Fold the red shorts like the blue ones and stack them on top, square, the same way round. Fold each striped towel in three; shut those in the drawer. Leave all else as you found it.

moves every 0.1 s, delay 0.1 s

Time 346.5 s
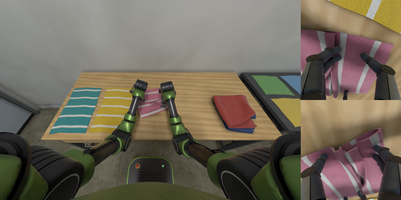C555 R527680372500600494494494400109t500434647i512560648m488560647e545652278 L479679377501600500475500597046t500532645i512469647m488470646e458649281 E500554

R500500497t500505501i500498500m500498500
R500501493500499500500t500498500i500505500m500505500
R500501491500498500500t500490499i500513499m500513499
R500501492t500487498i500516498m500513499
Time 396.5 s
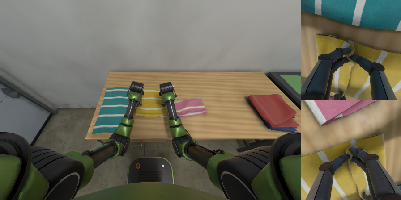C555 R528679360500598482481483403000t500492646i512503648m488503646e545653275 L477679361501598483490517598000t500506641i512493644m488494644e455652276 E500554

hold
R501497505504500500500t500524486i500481489m500484491 L500497505504500500500t500487494i500512495m500512495
R502495510507500500500t500512492i500493494m500495495 L500495510507500501500t500497498i500503498m500502498
R503494514510500500500t500492498i500512498m500513499 L500493514510500501500t500512502i500489501m500488501
R503493515510500500500t500482500i500516499m500518500 L500493514510500500500t500521504i500482502m500481502
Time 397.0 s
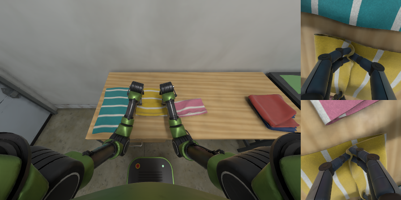C555 R528678363500599487481487403000t500492645i512504647m488504646e545653275 L476678364500599487489513599000t500506642i512492645m488493645e456652276 E500554

R502495510t500479501i500521500m500523501 L500495510507500500500t500522504i500481502m500480502
R501497505504500500500t500485501i500517501m500515501 Lt500513502i500488501m500488501
Rt500495501i500509501 Li500495500m500495500
Rm500502500 Li500499500
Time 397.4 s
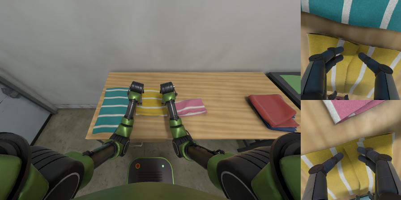C555 R528677366500600494481494402036t500472645i512525646m488526646e546653275 L476677367500600494489506599036t500527645i512474646m488474646e456652276 E500554

Rt500501500
Lt500499500
R500498504 L499499504
R500497514 L499497513
R500496523 L499496522
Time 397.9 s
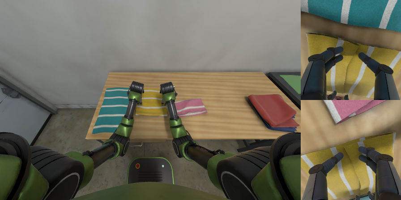C555 R528677367500600495481495402036t500473645i512526647m488527646e546653275 L476677368500600495490505599036t500527645i512474646m488474646e456652276 E500554

R499495528 L500495528
R498495533501500500500 L501495534501500500500
R497495539503500500500 L502495542503499500500
R496495544504499500500 L504495549504498500500
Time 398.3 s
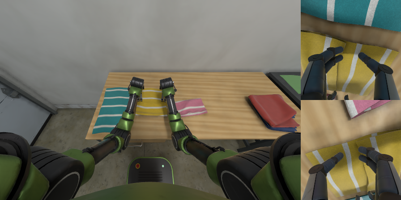C555 R528675377500600495481495402036t500473645i512526647m488527646e544649282 L476675378500600495489505599036t500527645i512474646m488474646e457648283 E500554

R496495548505499500500 L504495554505497500500
R496497546504499500500 L504496551505497500500
R497500540 L502499543
R498503533 L501502535
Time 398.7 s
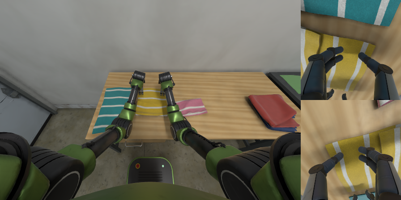C555 R527675392500600499482499402036t500473645i512526647m488527646e542643293 L478674395500600499487501599036t500527645i512474646m488474646e459640295 E500554

R499504529 L500504531
R500503523 L500503524
R500502514 L500502515
R500500506
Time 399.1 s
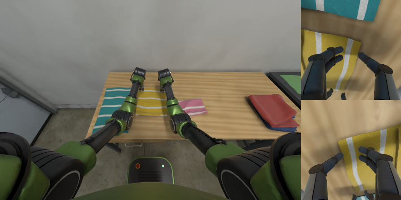C555 R526676402500600499482499402036t500473645i512526647m488527646e541636301 L478676405500600500486500599036t500527645i512474646m488474646e460633303 E500554

hold
hold
hold
R500508501 L499507497
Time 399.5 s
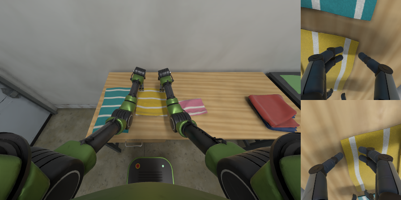C555 R526676403500600500482500402036t500473645i512526647m488527646e541635302 L478676406500600500486500599036t500527645i512474646m488474646e460632305 E500554

R501515502 L499515496
R501518502 L499518496
R501514501 L499515497
R500509499 L500508498
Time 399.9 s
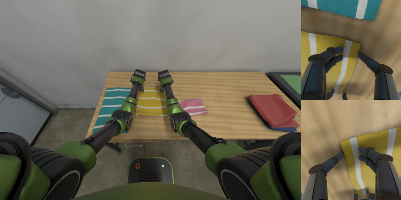C555 R526681404500600499482499402036t500473645i512526647m488527646e541635302 L477681405500600500486500599036t500527645i512474646m488474646e460633303 E500554

R500504499
Rm500499500
Lm500500501
Rm500499501
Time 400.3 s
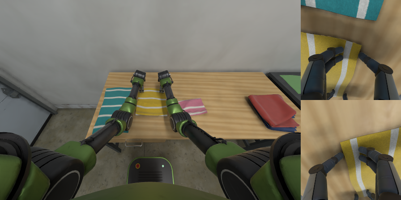C555 R526682404500600500482500402036t500473645i512526647m488526646e541635303 L477682405500600500486500599036t500527645i512475646m488474646e460633304 E500554

Ri500499500 Li500499501
R500502498t500505500i500495500m500496500 L500502498t500495500i500504500m500505500
R500503496m500495500 L500502496
R500503495i500495500m500495500 Lt500496499i500503499m500503499
Rt500508498i500493499m500493499 Lt500488496i500510498m500510497
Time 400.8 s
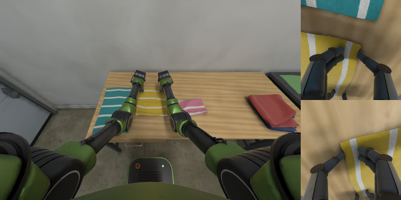C555 R526682404500600500482500402030t500477645i512524646m488524647e541635303 L477682405500600500486500599029t500523645i512477646m488477646e460633304 E500554

Rt500515494i500488496m500487496 L500501498t500481493i500515496m500515496
Rt500516494i500487496m500487496 Lt500486495i500512497m500512497
Rt500507497i500493498m500493498 Lt500494499i500507499m500507499
R500500499t500499502i500499501m500499501 Lt500501502i500502501m500501501
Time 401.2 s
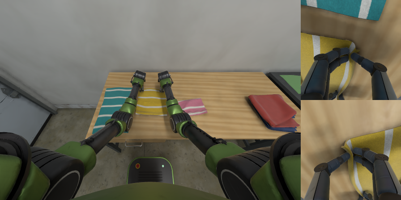C555 R526682403500600499482499402004t500491640i512512643m488512643e541636302 L478682404500600500486500599002t500508640i512488643m488489643e460634303 E500554

Rt500495503i500502502m500502502 Lt500503503i500499502m500499502
R500500498t500498502i500501501m500500501 Li500500501m500500501
R500500496t500504499i500497500m500497500 L500500497m500500501
R499501495t500504499i500498500 L500500495t500502501i500499501m500499501
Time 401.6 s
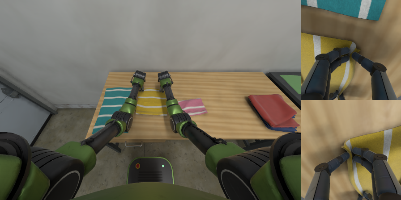C555 R526682403500600500482500402007t500488643i512512644m488512644e541636302 L478682404500600500486500599005t500511643i512488645m488489645e460634302 E500554

Rt500502500 Lt500503501i500498501m500498501
Rt500500501i500500501m500500501 Lt500503501
R500500497t500498502i500502502m500502502 Lt500502501
Rm500503502 Lt500502501i500498501m500498501
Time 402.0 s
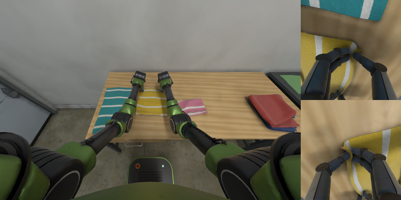C555 R526682402500600500482500402003t500490643i512510644m488510644e541636301 L478682403500600500486500599008t500513644i512488645m488489645e460635302 E500554

R500501498t500498501
Rm500502501 Lm500498501
R500501498t500504499i500498500m500498500 L500501498t500495499i500502500m500503500
R500501496t500509496i500494498m500494498 L500501497t500488495i500508497m500509497
Rt500513494i500491497m500491497 L500501496t500481490i500514494m500514494
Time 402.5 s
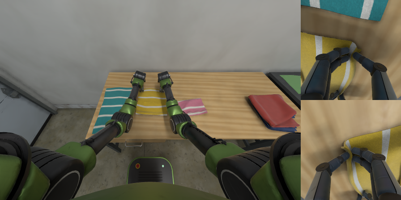C555 R526682402500600500482500402003t500490644i512510645m488510645e541637301 L478682403500600500486500599005t500511644i512489645m488489645e460635302 E500554

Rt500511495 Lt500484492i500513495
R500501498t500509496i500494498m500494498 L500500498t500488494i500510496m500510496
Rt500508497i500495499 Lt500489495i500508497
Rt500507498i500496499m500496499 Lt500490496m500508497
Rt500506498 Li500507497
Rt500510496i500494498m500493498 Lt500487494i500510496m500511496
Rt500517491i500488495m500487495 Lt500485492i500512495m500513494
Rt500518490i500487494m500487494 Lt500484492
Ri500487494m500487494
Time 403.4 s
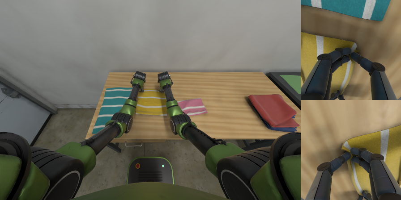C555 R526682401500600500482500402000t500492643i512507644m488507645e541637300 L478682402500600500486500599000t500508642i512493644m488492645e460636301 E500554

Rm500487494 Li500512495m500513494
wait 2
R500492495503500500500 L500492495502500500500
R500484491505500500500 L500483491505500500500
R500477488507500500500 L499476488507500500500
R500474486507500500500 L499473487508500500500
R499475483508500500500 L499475484507500500500
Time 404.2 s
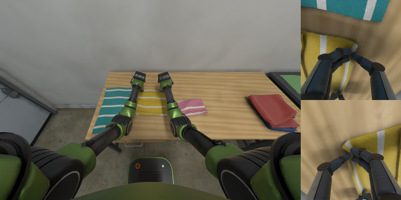C555 R526678399500600504482504402000t500493643i512507644m488507645e542640296 L478678400500600504486496599000t500507642i512493644m488492645e459638297 E500554

R500477481507500500500 L499478481507500500500
R500480478507500500500 L499480479507500500500
R500480478507500500500 L499481477507500500500m500514494
R499481477507500500500 L499480477507500500500
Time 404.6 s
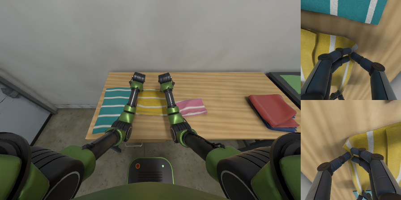C555 R526671394500599513482513402000t500493643i512507644m488507645e543645290 L477671395500599513486487598000t500508642i512493644m488492645e459644291 E500554

R499481477507500500500 L500481477507500500500
R499484475507500500500 L499484475507500500500
R499487473507500500500 L499488473507500501500i500512494
R499490471507500500500 L499490471507500501500
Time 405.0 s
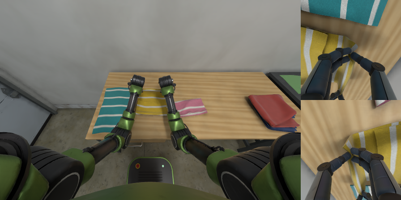C555 R526665387500598521482521404000t500493643i512507644m488507645e543649282 L477664388500598521486479597000t500508643i512493644m488492645e458648283 E500554

R499491470506500500500 L499491470507500500500
R499491470506500500500 L499491470507500500500
R499492470507500500500 L499492470506500500500
R499497470507500500500 L499496471506500500500
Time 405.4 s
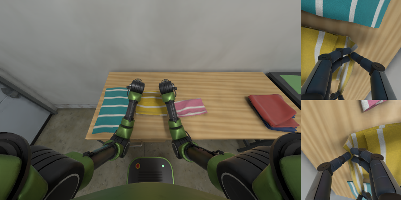C555 R525661378500596529482528406000t500493643i512507644m488507644e545654272 L477661379500596529486471595000t500508643i512493644m488492645e456653273 E500554

R499502470506500500500 L499501471506500500500
R499505471506500500500 L499505471506500500500
R500507471506500500500 L499507471506500500500
R499507471506500500500 L499508471506500500500
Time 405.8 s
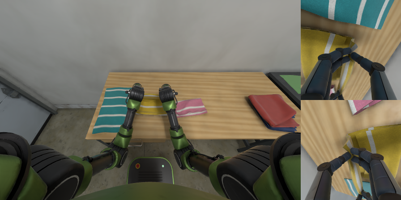C555 R525661368499593536482535408000t500492643i512507644m488507644e547657261 L477661370500593536486464592000t500508643i512493644m488492644e453657263 E500554

R499508471506500500500 L499508471506500500500
R499512472505500500500 L499512472506500500500
R499517473505500500500 L499516473505500501500
R500520474505500500500 L499520473505500500500
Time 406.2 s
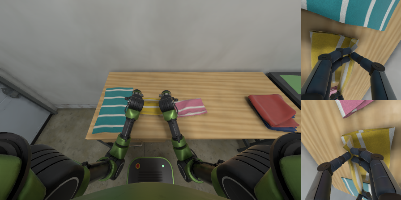C555 R525664359499591542482541411000t500492643i512507644m488507644e551660249 L477664361500591542486458590000t500508643i512493644m488492644e449660250 E500554

R499522474504500500500 L499522474504500500500
R499524476503500500500 L499525476503500500500
R499526479 L499526480
R500520486 L499520486
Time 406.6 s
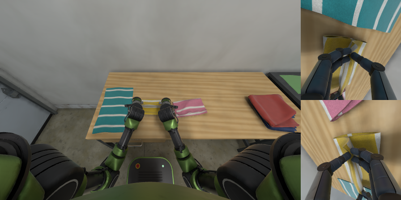C555 R524671352499589546482546413000t500492643i512507644m488507644e557660237 L476671353499588547486454588000t500508643i512493644m488492644e444660239 E500554

hold
R500504497 L500504497
L500501499
hold
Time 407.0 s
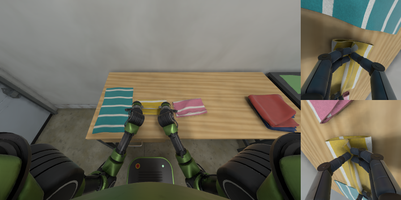C555 R524676348499588547482546413000t500492643i512507644m488507644e559660233 L476676350499588547486453587000t500508643i512493644m488492644e442660234 E500554

hold
R500498496494500500500t500514493i500491496m500490496 L501498496494500500500t500487493i500509496m500510496
R500498493487500500500t500501498i500503500m500502500 L502498493487500500500t500500499i500497500m500498500
R499497491482500500500t500484502i500516502m500516502 L502497491482500500500t500515502i500484502m500485502
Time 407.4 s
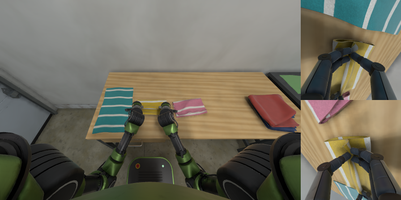C555 R524676348499590544482543412000t500492643i512507644m488507644e559660233 L477676349499590544486456589000t500508643i512493644m488492645e442660235 E500554

R499498491480500500500t500479502i500521502m500521502 L503498489480500500500t500521503i500480502m500480502
R499497490480500500500t500479503i500519502m500520502 L503497488480500500500t500520503i500482502m500482502
R499497490481499500500t500489501i500510501m500510501 L504497489481500500500t500511501m500490500
R499497492486499500500t500496500m500504500 L502497492486500500500t500504500i500496500
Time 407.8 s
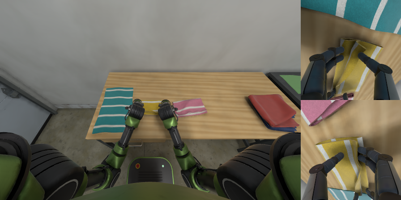C555 R524676344500597524482523404037t500472645i512526646m488526647e555660241 L477676345499597524486476596037t500528646i512474647m488474647e446660242 E500554

L501498495m500499500
hold
hold
hold
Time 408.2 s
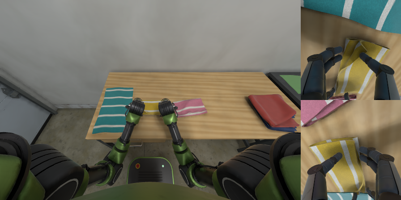C555 R524676342499599514483514402041t500470645i512528647m488528647e553660246 L478676343499599514486486598041t500530645i512472646m488472647e448660247 E500554

hold
R500492495t500501500i500498500m500499500 L500492496t500498500i500501500m500501500
R500485490t500506499i500495499m500495499 L500484490t500494499i500505499m500505499
R500481477t500502500i500498500m500498500 L500480477t500498500i500502500m500502500
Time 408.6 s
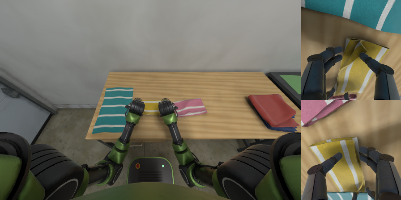C555 R524675342499599514483514402040t500471645i512527647m488528647e553660246 L478674343500599514486486598040t500529645i512472646m488472647e448660247 E500554

R501484464t500507499i500494499m500494499 L500483464499500500500t500493498i500506499m500506499
R501491456497501500500t500499500i500501500m500501500 L497491454497499500500t500501500i500499500m500499500
R502498453494501500500m500501500 L495499450494498500500
R501503453492501500500t500497501 L492504450493497500500i500498501m500498501
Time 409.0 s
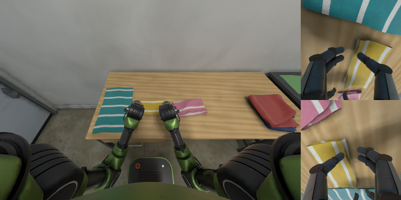C555 R524670331500599513483513402032t500475645i512524646m488524646e555660241 L478670332500599513486487598032t500525644i512476646m488476646e446660243 E500554

R501505454492500500500 L491506451492497500500t500502501
R502506454492500500500 L490506451491497499500
R502505456492501500500 L491506453491497499500
R501503468494501500500 L493504466
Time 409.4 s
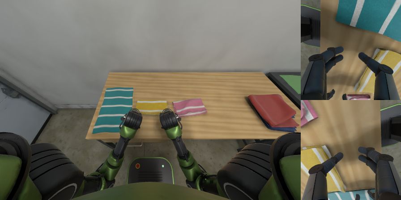C555 R525672316500600505482504402036t500473646i512526646m488526646e560660233 L475672315500600504482496598036t500527645i512474647m488474647e440660233 E500554

L497502481
R500501494
hold
hold
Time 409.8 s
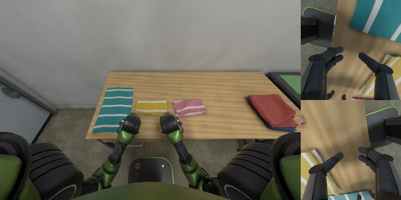C555 R525672310500600500481500402036t500473646i512526646m488526646e563659229 L474672309500600500481500598037t500528646i512474647m488474647e437659228 E500554

hold
R500499499
hold
B500506500
B500517500
L498500499 B499529500
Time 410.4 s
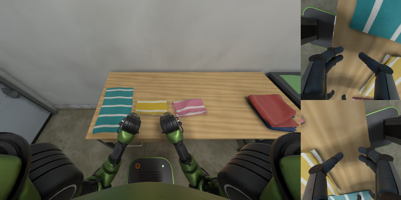C555 R525673310499600500481500402036t500473646i512526646m488526646e562659229 L473672309500600500481500598037t500528646i512474647m488474647e436659228 E500554

B499540500
B499550501
B499558501
B499563501
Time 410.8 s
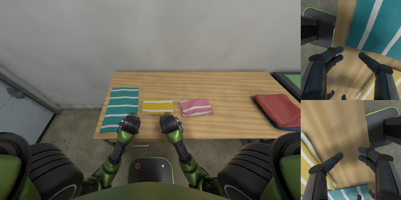C555 R524672310499600500481500402036t500473646i512526646m488526646e561659230 L473672309500600500481500598037t500528646i512474647m488474647e436659228 E500554

B499566500
B499566500
B499565500
B499561501
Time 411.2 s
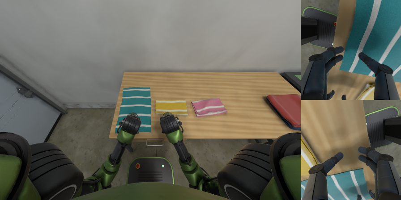C555 R525672310500600500481500402036t500473646i512526646m488526646e563659229 L474673309500600500481500598037t500528646i512474647m488474647e437659228 E500554

B499555501
B499547501
B500538500
R503500499 B500526500
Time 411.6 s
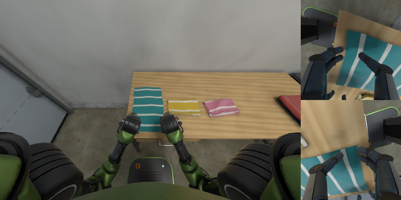C555 R526672310500600500481500402036t500473646i512526646m488526646e564659229 L474673309501600500481500598037t500528646i512474647m488474647e438659228 E500554

B500514500
hold
hold
hold
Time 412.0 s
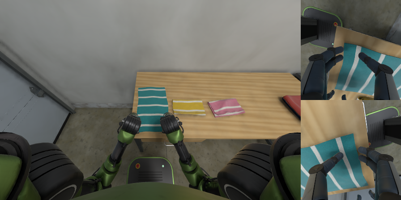C555 R526672310500600500481500402036t500473646i512526646m488526646e564659229 L475673309501600500481500598037t500528646i512474647m488474647e438659228 E500554

hold
hold
R500507501500499500500 L503507499
R503514503500498500500 L508514500500499500500
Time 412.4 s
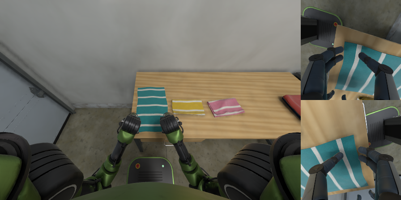C555 R525673310500600500481500402036t500473646i512526646m488526646e562659229 L474673309500600500481500598037t500528646i512474647m488474647e437659228 E500554

R505520504500497500500 L512520500
R505521504500496500500 L512522500
R503519503 L509520499
R501516501 L504516499
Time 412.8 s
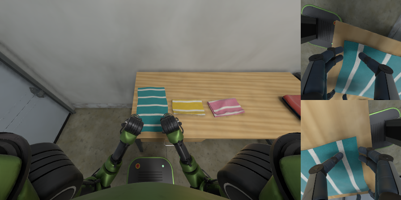C555 R526678311500600500484500401036t500473646i512526646m488526646e563659227 L477678309500600500480500598037t500528646i512474647m488474647e436659228 E500554

R500510499 L502510499
R500505499
L500502499
hold
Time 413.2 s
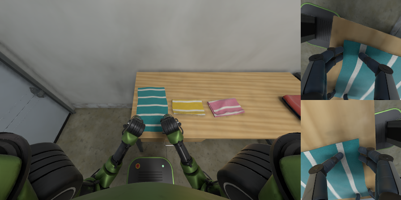C555 R527682312500600500486500401036t500473646i512526646m488526646e564659225 L478682309500600501480500598036t500527645i512474647m488474647e435659227 E500554

Rm500501501
hold
R500502500t500505500i500496501m500496501 L500501500t500495500i500505500m500505500
R501502503 L499501502
Ri500496500m500496500 L499501503t500498500i500501500m500501500
R501503503t500509497i500493498m500493498 Lt500491498i500507498m500507498
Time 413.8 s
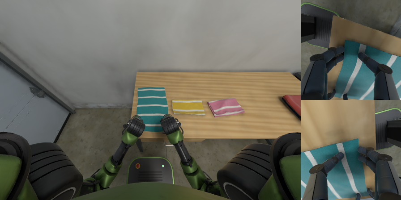C555 R527682312500600500486500401032t500475646i512524647m488524647e564659225 L478682310500600501480499598031t500525645i512477647m488477647e435659227 E500554

Rt500516494i500487496m500487496 Lt500484495i500513496m500513496
Rt500516494i500488496m500487496 Lt500485495m500513496
Rt500508498i500493498m500492499 L500501500t500492497i500507498m500508498
R500500499t500500501i500498500m500498501 L500500500t500499501i500502501m500502501
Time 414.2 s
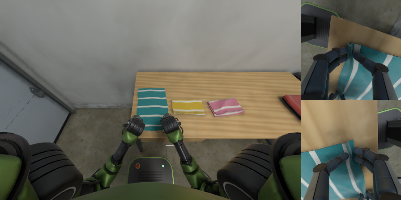C555 R527682313500600500486500401007t500489641i512513644m488513643e564659226 L478682310500600500480500598008t500512642i512487644m488487644e436659227 E500554

Rt500497503i500500501m500502502 Lt500503502i500499501m500499501
R500500500t500499502i500499501m500500501 Lt500501502i500500501m500501501
R500500502t500502500i500497500m500498500 L499500502t500500501i500502500m500502500
R501500503 L499500504t500501501i500501500m500501500
R501500503t500500501i500498500m500500501 Lt500502501
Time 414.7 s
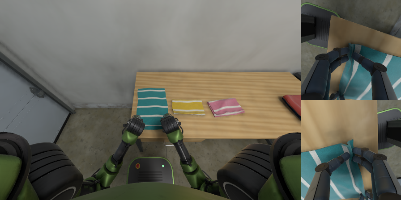C555 R527682313500600500486500401005t500490642i512513645m488511644e563659226 L478682310500600500480500598005t500511643i512488645m488489645e436659227 E500554

Rt500498501i500500501m500501501 Lt500503502i500499501m500499501
Rt500497502m500502502 Lt500504502
R500501500 Li500498501m500499501
Rt500497502i500501500m500502501 Li500499501
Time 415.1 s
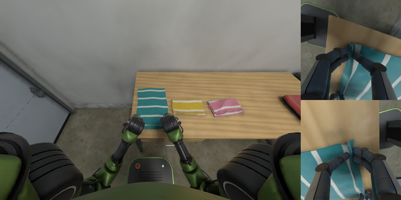C555 R527682314500600500486500401006t500489643i512513646m488511645e563659226 L477682311500600500480500598007t500512644i512488646m488488646e436659228 E500554

hold
Rt500499501i500499500m500501501 Lt500502501i500501500m500501500
R500501501t500505498i500495498m500496499 L500501501t500496499i500506498m500505498
R500502503t500511495i500490496m500491497 L499501503t500489496i500511496m500511496
Rt500515493i500487495m500488495 Lt500485493i500514494m500514494
R501501502t500512494m500490496 Lt500487494m500512495
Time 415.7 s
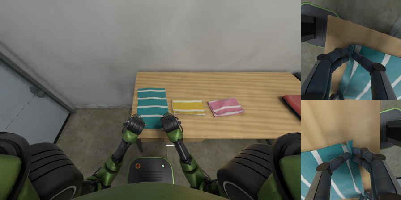C555 R527682314500600500486500401002t500491643i512511645m488509645e563659227 L477682312500600500480500598002t500509643i512491645m488490645e437659228 E500554

Rt500511495i500489496 Lt500489495i500510496m500511496
Ri500492497m500492497 Lt500490496i500508497m500510497
Rt500509496i500493498 Lt500491496m500509497
Rm500493498
Rt500513494i500489496m500489496 Lt500487493i500512495m500513494
Rt500516492i500487495m500487495 Lt500484492i500514494m500515493
Ri500487494m500487494 Lt500483491
Rt500517491m500487494 Lm500515493
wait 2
R500494502 L500493503
R500486505500501499500 L500486506500502500500
